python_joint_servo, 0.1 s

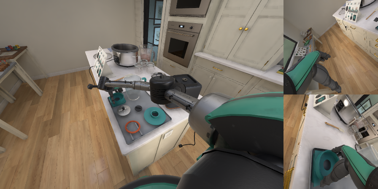R joints 74 13 -88 52 39 -76 79, 642 -143 46, -7 -11 -99, 84 -54 0, 96, tips 15 -12 123, 21 108 124, 3 106 125, -13 102 122, -28 100 104. L joints 30 78 9 113 80 -95 21, 410 406 375, 0 0 -100, -100 0 0, 96, tips 15 12 123, 21 -106 124, 4 -106 125, -13 -107 122, -28 -104 102. Torso joints 384. Base. Head -30 40. Camera 81 -42 537, 65 -38 -65, -50 -87 1
right.servo_j([1.294, 0.231, -1.529, 0.903, 0.688, -1.329, 1.372])
right.gripper.move(0.096)
right.move_thumb(0.015, -0.012, 0.123)
right.move_index(0.021, 0.108, 0.124)
right.move_middle(0.003, 0.106, 0.125)
right.move_ring(-0.013, 0.102, 0.122)
right.move_little(-0.028, 0.100, 0.104)
left.servo_j([0.523, 1.367, 0.155, 1.966, 1.388, -1.659, 0.358])
left.gripper.move(0.096)
left.move_thumb(0.015, 0.012, 0.123)
left.move_index(0.021, -0.106, 0.124)
left.move_middle(0.004, -0.106, 0.125)
left.move_ring(-0.013, -0.107, 0.122)
left.move_little(-0.028, -0.104, 0.102)
torso.move(0.384)
base.move(0.000, 0.000, 0.000)
head.move(-0.524, 0.698)

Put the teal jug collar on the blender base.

right.servo_j([1.305, 0.243, -1.524, 0.933, 0.689, -1.352, 1.373])
right.gripper.move(0.089)
right.move_thumb(0.016, 0.024, 0.127)
right.move_index(0.020, 0.085, 0.129)
right.move_middle(0.004, 0.094, 0.126)
right.move_ring(-0.012, 0.098, 0.123)
right.move_little(-0.028, 0.099, 0.105)
left.servo_j([0.520, 1.366, 0.159, 1.967, 1.388, -1.661, 0.358])
